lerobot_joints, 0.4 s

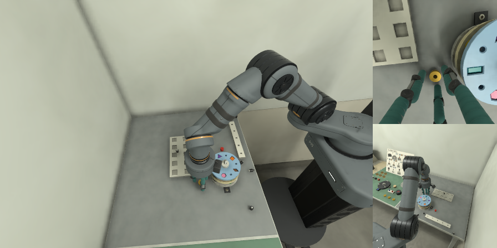R joints 31 -48 43 94 -13 51 -123, 583 41 23, 0 0 -100, -80 -60 0, 40. Torso joints 747. Base. Camera 597 338 711, 3 -67 -74, -100 5 -9
{"j1.pos": 31.0, "j2.pos": -48.4, "j3.pos": 42.5, "j4.pos": 93.7, "j5.pos": -13.4, "j6.pos": 50.8, "j7.pos": -122.7, "grip.pos": 31, "t1.pos": 747.2, "forward.pos": 0.0, "left.pos": 0.0, "turn_left.pos": 0.0}

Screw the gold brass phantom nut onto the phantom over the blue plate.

{"j1.pos": 33.9, "j2.pos": -52.0, "j3.pos": 44.5, "j4.pos": 92.1, "j5.pos": -13.3, "j6.pos": 50.3, "j7.pos": -121.9, "grip.pos": 31, "t1.pos": 748.0, "forward.pos": 0.0, "left.pos": 0.1, "turn_left.pos": 0.0}
